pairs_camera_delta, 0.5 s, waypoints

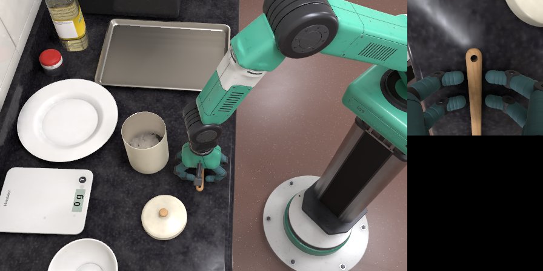R -8 99 1104, -2 51 86, -100 -7 2, 26, tips 18 -21 130, 18 21 131, -18 21 131, -18 -21 130. Camera 1002, 2 -51 -86

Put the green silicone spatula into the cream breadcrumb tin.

position x=+0 y=+0 z=+0 grip=-14 thumb thumb_x=+0 thumb_y=+6 thumb_z=+0 index index_x=+0 index_y=-9 index_z=+0 middle middle_x=+0 middle_y=-9 middle_z=+0 ring ring_x=+0 ring_y=+8 ring_z=+0
